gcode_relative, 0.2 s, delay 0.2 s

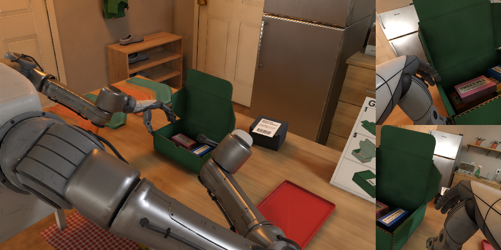R 629 -192 114, 29 43 -85, 94 5 34, 59, tips 13 13 134, 25 88 135, 6 89 136, -11 89 131. L 657 112 70, 27 -38 -88, -94 8 -33, 75, tips 11 -6 133, 25 -98 135, 6 -97 135, -12 -98 132. Base. Camera -107 -634 700, 67 55 -50, 65 -76 3

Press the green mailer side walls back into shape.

T1 G91 G1 X18.4 Y-1.9 Z8.7 A1.3 B-0.7 C0.5 S51.1
T1 M100 (thumb) 1.2 5.2 0.0
T1 M100 (index) 0.0 -5.2 0.0
T1 M100 (middle) 0.0 -6.1 -1.0
T1 M100 (ring) 0.0 -5.2 0.0
T2 G91 G1 X0.0 Y0.0 Z0.0 A0.0 B0.0 C0.0 S75.8
